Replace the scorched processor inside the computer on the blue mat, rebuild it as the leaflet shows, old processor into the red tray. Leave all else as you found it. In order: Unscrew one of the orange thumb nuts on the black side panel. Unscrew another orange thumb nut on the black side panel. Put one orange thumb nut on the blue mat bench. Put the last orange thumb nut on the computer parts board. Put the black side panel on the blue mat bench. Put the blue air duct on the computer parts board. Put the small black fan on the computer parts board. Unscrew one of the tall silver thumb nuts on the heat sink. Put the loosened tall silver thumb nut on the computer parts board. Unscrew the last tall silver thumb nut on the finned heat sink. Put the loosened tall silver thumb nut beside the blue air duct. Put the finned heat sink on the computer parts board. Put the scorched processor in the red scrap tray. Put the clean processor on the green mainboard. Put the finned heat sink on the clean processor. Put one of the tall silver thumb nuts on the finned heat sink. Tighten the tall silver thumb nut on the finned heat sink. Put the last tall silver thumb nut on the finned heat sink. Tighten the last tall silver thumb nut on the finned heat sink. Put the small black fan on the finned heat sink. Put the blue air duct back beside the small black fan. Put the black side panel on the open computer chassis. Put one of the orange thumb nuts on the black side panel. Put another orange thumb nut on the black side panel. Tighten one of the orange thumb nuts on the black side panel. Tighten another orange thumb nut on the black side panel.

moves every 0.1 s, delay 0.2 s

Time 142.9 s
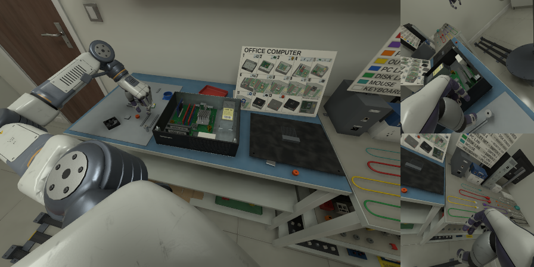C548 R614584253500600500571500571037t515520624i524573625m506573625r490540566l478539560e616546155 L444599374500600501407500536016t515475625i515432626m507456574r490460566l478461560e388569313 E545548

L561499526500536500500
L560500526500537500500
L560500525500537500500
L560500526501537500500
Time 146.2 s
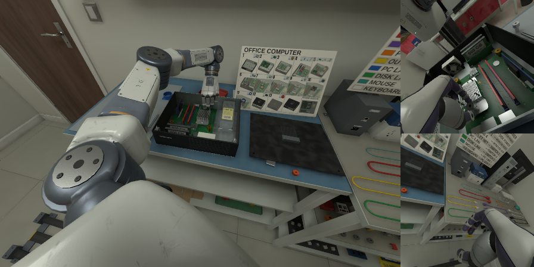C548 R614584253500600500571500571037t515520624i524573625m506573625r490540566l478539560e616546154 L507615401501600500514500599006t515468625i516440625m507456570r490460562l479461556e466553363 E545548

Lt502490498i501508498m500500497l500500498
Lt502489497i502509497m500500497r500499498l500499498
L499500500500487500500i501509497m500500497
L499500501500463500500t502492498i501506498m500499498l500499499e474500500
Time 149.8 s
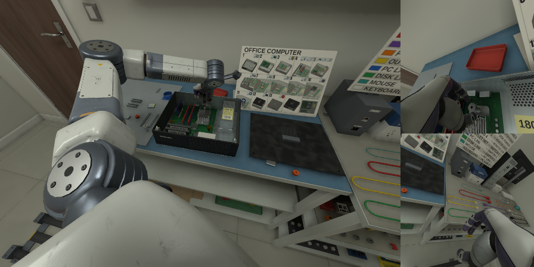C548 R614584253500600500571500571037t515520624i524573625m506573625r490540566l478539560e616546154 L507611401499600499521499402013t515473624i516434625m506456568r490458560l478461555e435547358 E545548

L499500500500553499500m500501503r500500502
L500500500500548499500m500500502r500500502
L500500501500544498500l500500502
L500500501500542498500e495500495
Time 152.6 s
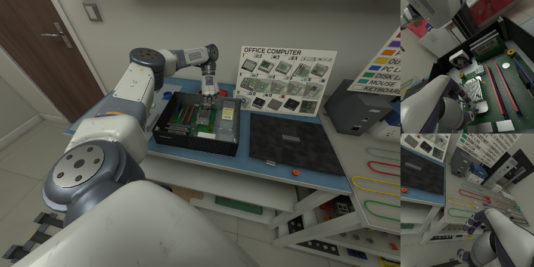C548 R614584253500600500571500571037t515520624i524573625m506573625r490540566l478539560e616546154 L507614401500600501482499598005t515468624i515439625m506457571r490459563l479461556e461554363 E545548

L500500499500433499500m500500497r500500497l500500498
L500500499500436499500
L500499499500443498500m500500497r500499497l500499498e449500477
L500499499500447499500
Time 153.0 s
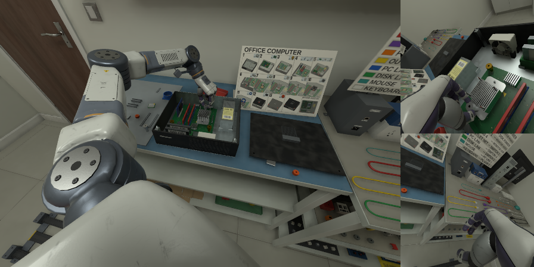C548 R614584253500600500571500571037t515520624i524573625m506573625r490540566l478539560e616546154 L507614401499600500412499547005t514468624i516439625m506456567r490460559l479460554e436552359 E545548

L501500499500453499500
L501500499501458499500m500499498r499499499l500499499
L501500499501459499500
L501500499501460500500
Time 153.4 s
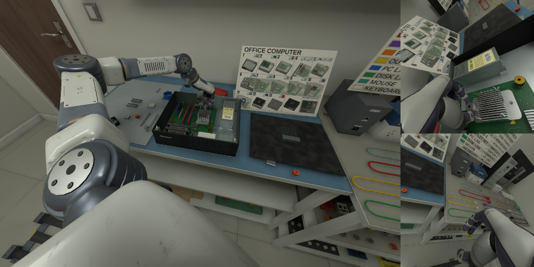C548 R614584253500600500571500571037t515520624i524573625m506573625r490540566l478539560e616546154 L507614401500600499402499480005t514468624i516439625m506456564r491459557l479460552e420553351 E545548

L501500499500460500500
L501499499500460500500
L501500499500458500500
L502500499501454501500
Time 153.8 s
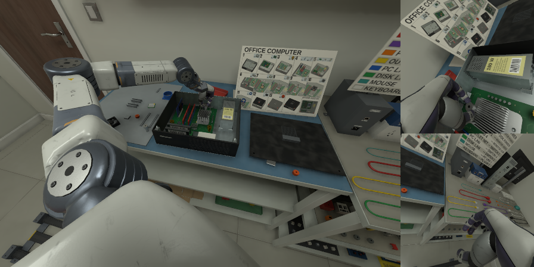C548 R614584253500600500571500571037t515520624i524573625m506573625r490540566l478539560e616546154 L507614401500600499427500432006t513468624i515439625m506455563r490458556l478459551e416554348 E545548

L502500500501451501500e527490516
L502500500500445501500
L501499500500439501500t505487496r500499499
L501500500500434501500e558487523
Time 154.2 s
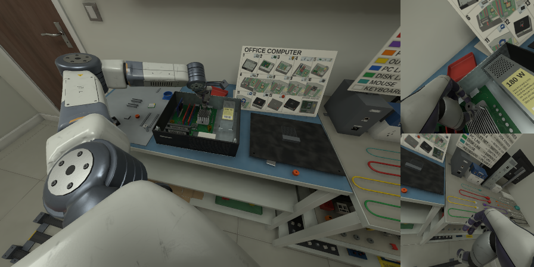C548 R614584253500600500571500571037t515520624i524573625m506573625r490540566l478539560e616546154 L507614401501600500480500402005t513467624i515439625m506455563r490458556l478459551e421552352 E545548

L502499501500433501500
L502499501500434502500
L501499501500435502500t503488497i502511497
L501495500500454502500t502495499i501505499e538500506
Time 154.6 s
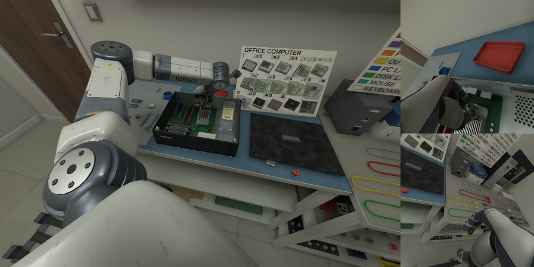C548 R614584253500600500571500571037t515520624i524573625m506573625r490540566l478539560e616546155 L507614401502600500563499422005t514467624i515439625m506455563r490457556l478459551e441548360 E545548

L501490500t500501500i500499500
L501490500500515500500t500503500i500498500
L500493500500543500500t500504500i500497500
L499499499500560500500t500505500m500500502r500501502l500501502e451498490
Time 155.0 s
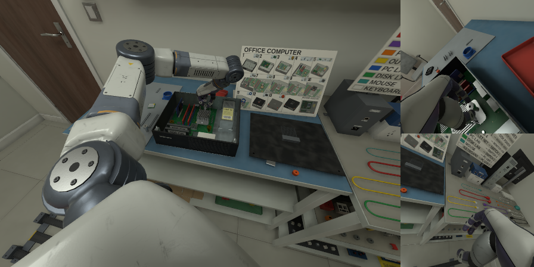C548 R614584253500600500571500571037t515520624i524573625m506573625r490540566l478539560e616546154 L507612401500600500593500462006t514467624i516438625m506455563r490457556l478459551e455548362 E545548

L499500500500566500500m500500504r500501504l500501503
L499501499500567500500t501502500m500501504
L499500499501567500500i500499499m500501507r500501506l501501505
L499499499501562500500m500500504
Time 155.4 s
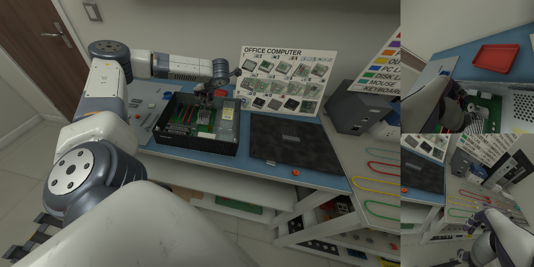C548 R614584253500600500571500571037t515520624i524573625m506573625r490540566l478539560e616546154 L507611401500600499538499407013t514472624i516434626m506456566r490458559l478460553e440547359 E545548

L500499500501558499500i499499500m500499504r500501505l500500503
L500500501501552499500m500500502r500501503l500500502
L499500502501547499500m500500502r500500502
L499500501500543499500i500501500m500500502r500500501
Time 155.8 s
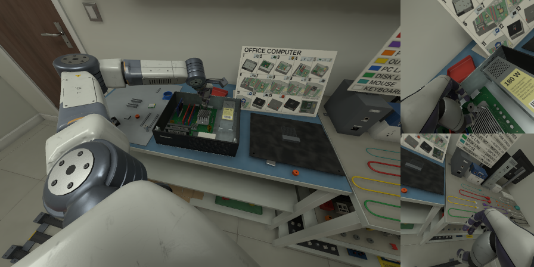C548 R614584253500600500571500571037t515520624i524573625m506573625r490540566l478539560e616546154 L507611401499600500457499410014t515473624i515433625m507456571r490460564l478460558e420553351 E545548

L500500501500542499500m500500502l501500501e497499497
L500500501500542499500
L500500501500541500500
L500501500500542500500
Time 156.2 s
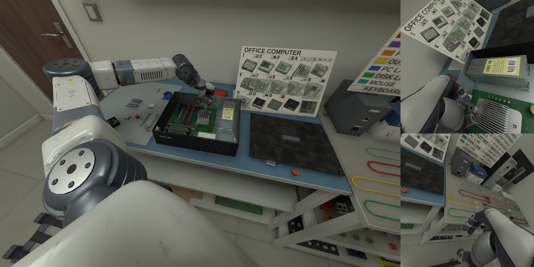C548 R614584253500600500571500571037t515520624i524573625m506573625r490540566l478539560e616546154 L507612401500600500414500449013t515473624i515433626m507456573r490460566l479461559e415555348 E545548

L500500500500546500500
L500500501500550500500
L501500501500555500500e543497521
L501501500500560500500
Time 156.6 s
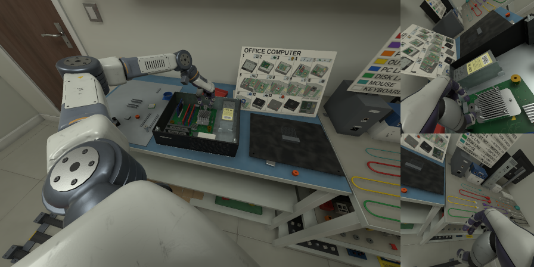C548 R614584253500600500571500571037t515520624i524573625m506573625r490540566l478539560e616546154 L507612401500600501400500506013t515473624i515433626m507457574r490460566l479461559e421554351 E545548

L501500500500564500500e564497522
L501500499500566501500
L500499500500567501500
L500500500500567502500e566500508
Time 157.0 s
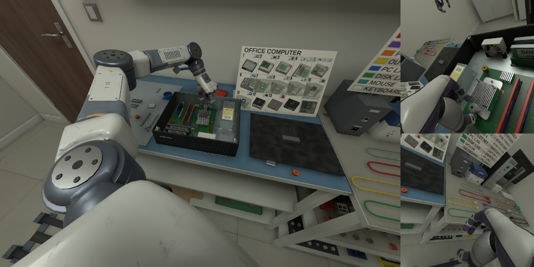C548 R614584253500600500571500571037t515520624i524573625m506573625r490540566l478539560e616545154 L507611401501600501436500576013t515473624i515433626m507457574r490460566l479461559e440553360 E545548

L499503500500555502500t500496500i500505500
L500508500500531502500
L498511500500511502500i500506500
Lt500497500i501506500
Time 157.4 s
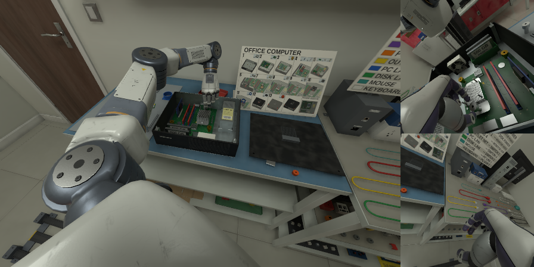C548 R614584253500600500571500571037t515520624i524573625m506573625r490540566l478539560e615546154 L507612401502600500511500599011t515471624i515435626m507457574r490460566l479461559e463553363 E545548

Lt500501500i500504500
L500500500t501497499i501505498
Lt501492497i502510496m500500498r500500497l500500498
L500501501500497500500t502486496i503514495m500500497
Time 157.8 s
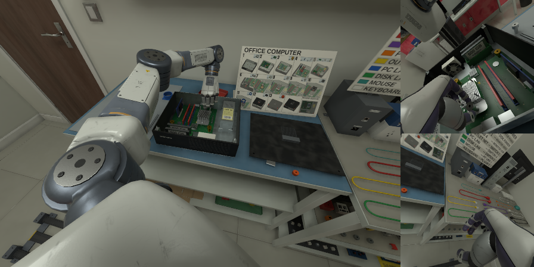C548 R614584253500600500571500571037t515520624i524573625m506573625r490540566l478539560e616546154 L507614401500600500515500599008t515470624i515438626m507457574r490460566l479461559e466554364 E545548

L500500501500477500500t501486496r500500497l500500497
L500500501501454500500m500500497r500500497e464499498
L499500500500438500500t501488497m500500497r500500497l501499498
L499500500500434499500t503488497m500500497r500500497l501499498
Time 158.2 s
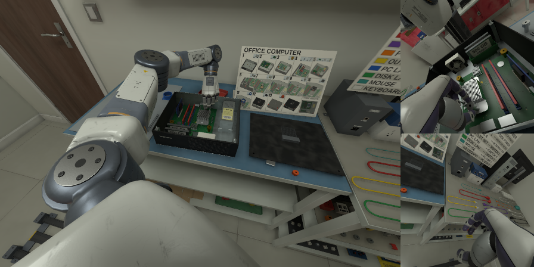C548 R614584253500600500571500571037t515520624i524573625m506573625r490540566l478539560e615546154 L507615401500600500496500600005t514468623i517439625m507456571r490460563l479460557e464555364 E545548

L500500500500433499500m500500497r500500497l500499498e431498484
L500499500500434499500
L500500500500438499500t505488496i501513495m500500497r500499497l500500498
L500500500500443498500
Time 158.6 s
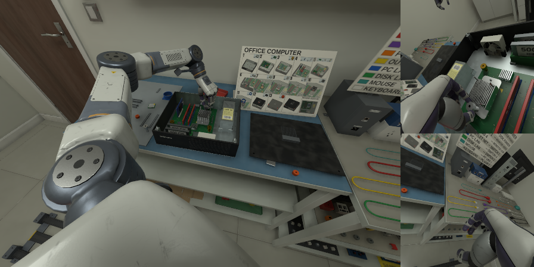C548 R614584253500600500571500571037t515520624i524573625m506573625r490540566l478539560e616546154 L507614401499600500420499560005t513468624i517440625m507456567r490460560l479459554e441554360 E545548

L500500500500448498500m500500497l500499498
L500499499501454499500
L500499499501457499500t505487497i501512496m500499498r499499499
L501499499500459499500
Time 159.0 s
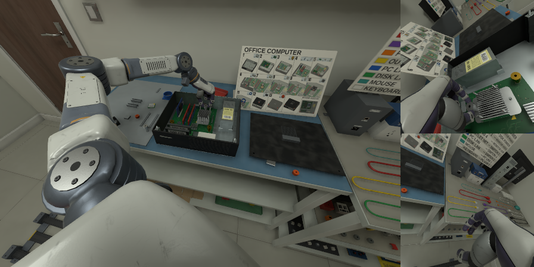C548 R614584253500600500571500571037t515520624i524573625m506573625r490540566l478539560e616546154 L507614401500600499401500489006t514469624i516440625m507456564r490459557l478459552e422554352 E545548

L501500499500460499500e493498494
L501500499500460500500t505487496r500498499l500500499
L501499499501459500500
L501500499500456500500
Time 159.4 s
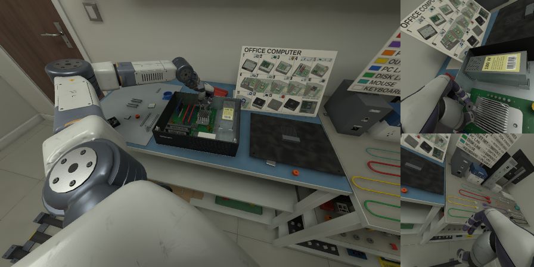C548 R614584253500600500571500571037t515520624i524573625m506573625r490540566l478539560e616546154 L507615401500600499421500439006t514469624i516440625m507455563r490458556l478458552e416555348 E545548

L502499499500453500500
L502500499500448501500
L502500499500442501500
L502499500500436501500e553492524
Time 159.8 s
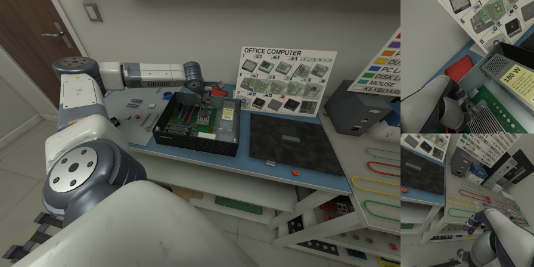C548 R614584253500600500571500571037t515520624i524573625m506573625r490540566l478539560e616546154 L507615401501600499470499405006t515468624i516440625m507455563r490457556l478458551e419554350 E545548

L502500500500434501500e559488522
L502499500500434501500
L502499500500433502500e559496514
L502498500500440502500t503492498i501508498
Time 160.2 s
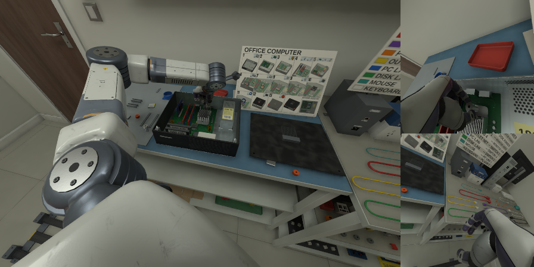C548 R614583253500600500571500571037t515520624i524573625m506573625r490540566l478539560e616545154 L507614401502600499552499414006t515468624i516440625m507455563r490457556l478458551e437550359 E545548

L502493500500463501500t500498500i500502500
L501490499500492501500t500502500i500499500
L500490499500527500500t500504500i500498499
L500495499500552500500i500498499e462494493
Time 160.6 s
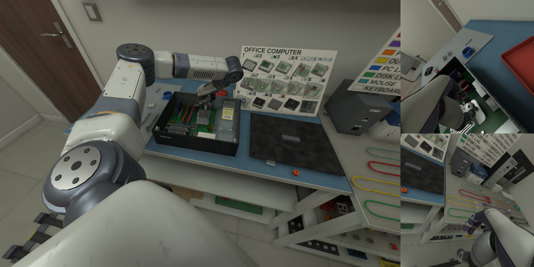C548 R614584253500600500571500571037t515520624i524573625m506573625r490540566l478539560e616546154 L507613401501600500593499464007t515468624i515438626m507455563r490457556l478458551e454550362 E545548

L500499499500564500500i500496500m500500502r500501502l500501501e448496488
L500501499500566500500t500502500i500497500m500501505r500502504l501501504
L500501499500567500500i500498500m500501504r500504505l501503504
L500500500501565500500m499501507r500502506l501501505
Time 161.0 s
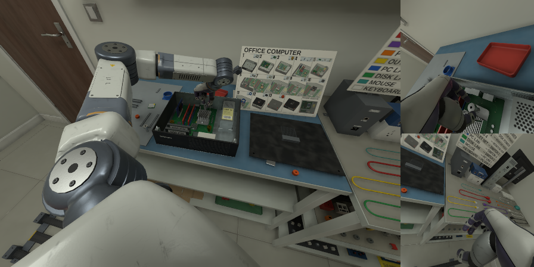C548 R614584253500600500571500571037t515520624i524573625m506573625r490540566l478539560e616546154 L507611401500600499550499413011t515472624i515435625m507455564r490457557l478459551e443549360 E545548

L499499500501561499500m499500504r500500504
L499500500501556499500m500499504r500500504l500500503
L499500500500550499500t500501501m500500502l501501502
L500500501500546499500m500500502r500500502l500500502
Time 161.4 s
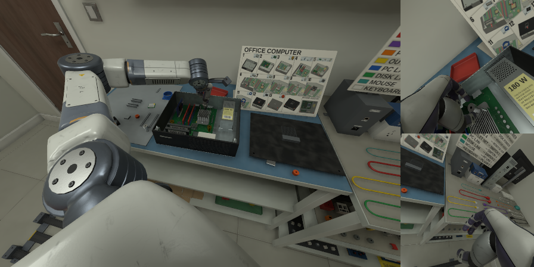C548 R614584253500600500571500571037t515520624i524573625m506573625r490540566l478539560e616546154 L507611401499600500468499405013t515473624i515433625m506457570r490459563l478460557e422553352 E545548

L500500501500543499500m500500502r500500502
L500500501500542499500m500500502r500500501l500500501
L500500501500541499500m500500502e506497503
L500500501500541499500
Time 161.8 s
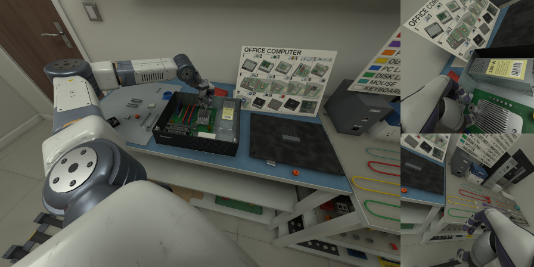C548 R614584253500600500571500571037t515520624i524573625m506573625r490540566l478539560e616546154 L507611401499600500419499442014t515474625i515433625m506457573r490460566l478461559e415555348 E545548

L500500501500543500500
L500500500500548500500
L501500500500551500500e534505519
L501501500500557500500
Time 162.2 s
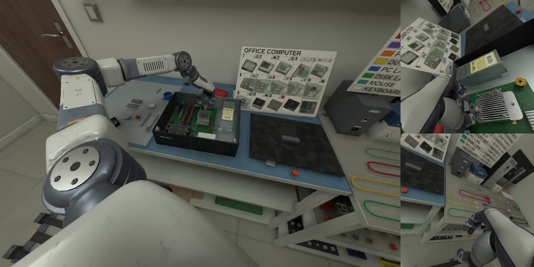C548 R614584253500600500571500571037t515520624i524573625m506573625r490540566l478539560e616546154 L507612401500600500400500495014t515474625i515433625m506457574r490460566l479461559e419554351 E545548

L500501500500562500500
L501500500500566500500
L501500499500566501500e570498516
L501500499500566502500
